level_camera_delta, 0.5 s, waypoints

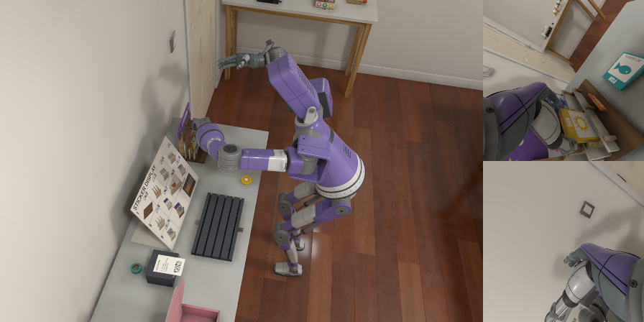R 2 1144 1550, -71 -6 -71, -69 29 66, 96, tips 15 -12 123, 21 106 124, 4 106 125, -13 107 122. L -163 1549 1500, -41 91 6, -15 -1 -99, 45, tips 15 -5 124, 16 -85 126, 7 -45 63, -10 -43 55. Base. Camera 1675, 4 76 65, 100 -5 0

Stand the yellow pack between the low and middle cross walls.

R500500500 L510526498498501495485t500487500i501512499m500500500r500500500 B500500500
